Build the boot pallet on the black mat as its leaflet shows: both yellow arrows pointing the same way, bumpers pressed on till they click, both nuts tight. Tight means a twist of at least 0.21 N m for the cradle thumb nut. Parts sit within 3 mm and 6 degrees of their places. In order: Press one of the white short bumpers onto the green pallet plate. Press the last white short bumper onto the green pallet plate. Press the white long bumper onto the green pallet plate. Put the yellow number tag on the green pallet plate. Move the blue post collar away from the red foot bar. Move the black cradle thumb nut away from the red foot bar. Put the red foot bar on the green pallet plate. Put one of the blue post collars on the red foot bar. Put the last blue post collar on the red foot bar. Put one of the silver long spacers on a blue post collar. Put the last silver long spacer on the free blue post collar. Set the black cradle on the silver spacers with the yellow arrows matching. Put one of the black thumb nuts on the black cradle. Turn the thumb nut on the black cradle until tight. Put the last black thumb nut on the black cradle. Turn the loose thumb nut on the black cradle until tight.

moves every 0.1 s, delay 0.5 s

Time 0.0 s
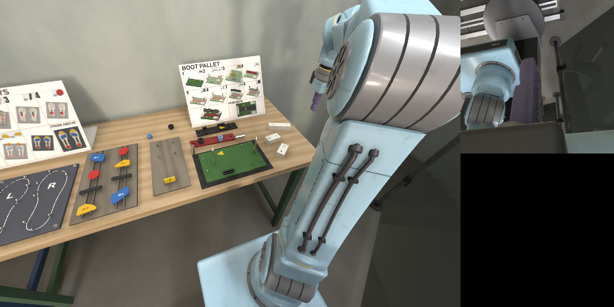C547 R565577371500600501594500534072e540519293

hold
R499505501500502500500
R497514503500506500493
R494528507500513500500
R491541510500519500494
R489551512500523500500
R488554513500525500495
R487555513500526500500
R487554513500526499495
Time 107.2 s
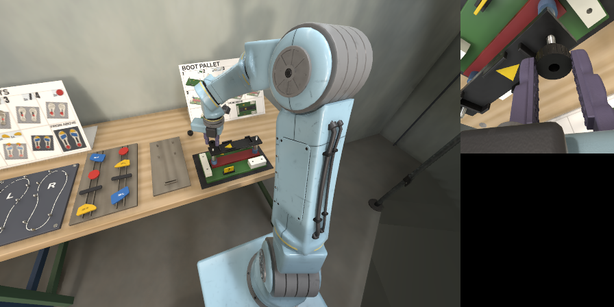C547 R485613368499600501402499522026e528524310

R497502496500550500500
R496502496500553500500
R495502497500553500500
R495502499500552500500
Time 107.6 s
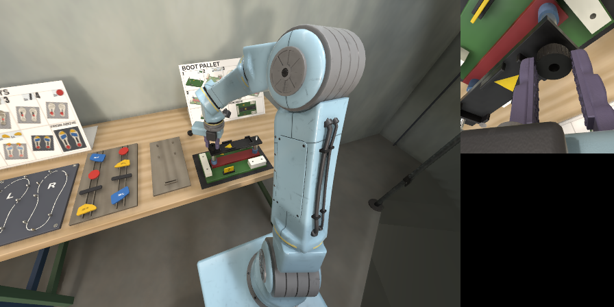C547 R485617368499600500404499528026e527525312

R494502500500552500500
R494502501500552500500
R495502502500552500500
R495502503500552500500
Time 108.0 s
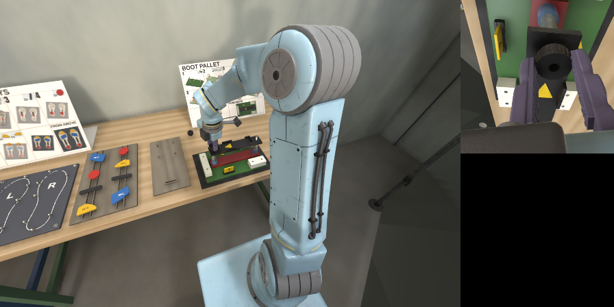C547 R484617366499600500448499585026e524524309

R495502504500553500500
R496502505500552500500
R497502506500553500500
R499502506500554500500
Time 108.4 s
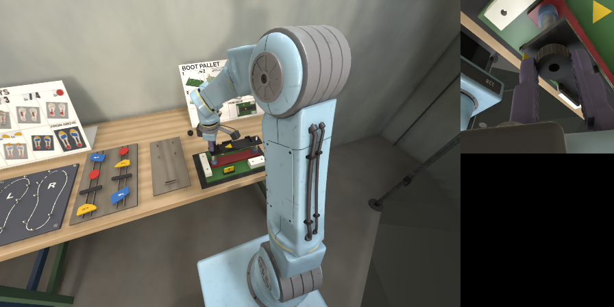C547 R481617366499600500522500598026e521524308

R500502507500554500500
R501502507500555500500
R502502507500555500500
R504502506500555500500
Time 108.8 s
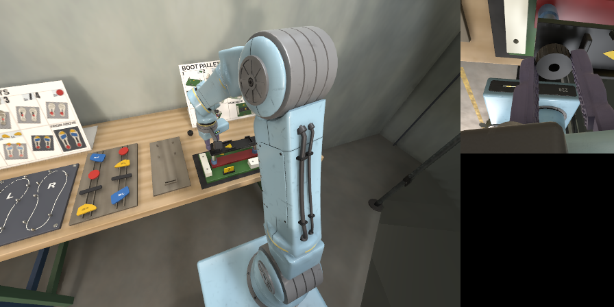C547 R479617367499600500585501553026e517524308

R505502505500555500500
R505502504500555500500
R506502503500555500500
R507502502500555500500
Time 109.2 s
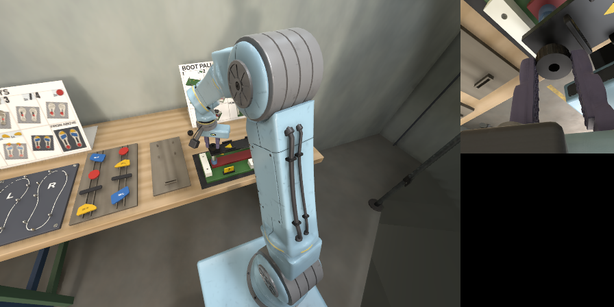C547 R479617370499600500597501475026e513525308

R507502501500554500500
R507502499500555500500
R506502498500555500500
R506502497500556500500
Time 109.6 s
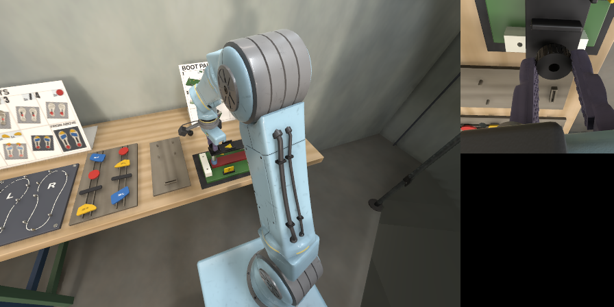C547 R480617372499600501548501412026e510525307

R505502496500555500500
R504502496500551500500
R502502497500531500500
hold
